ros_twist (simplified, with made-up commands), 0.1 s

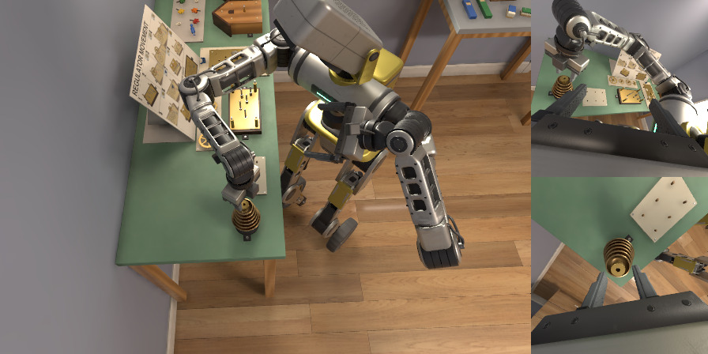R 436 -10 186, 0 0 -100, -98 -22 0, 45. L 249 68 406, 23 -85 -47, -84 -42 34, 110. Base. Camera 689 332 1118, -33 -33 -88, -70 72 -1

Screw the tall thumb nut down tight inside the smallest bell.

right_twist: {linear: {x: -0.066, y: -0.026, z: 0.059}, angular: {x: 0.23, y: -0.39, z: 0.00}}
right_gripper: {position: 0.045}
left_twist: {linear: {x: 0.000, y: 0.000, z: 0.000}, angular: {x: 0.00, y: 0.00, z: 0.00}}
left_gripper: {position: 0.110}
cmd_vel: {linear: {x: 0.000, y: 0.000}, angular: {z: 0.00}}
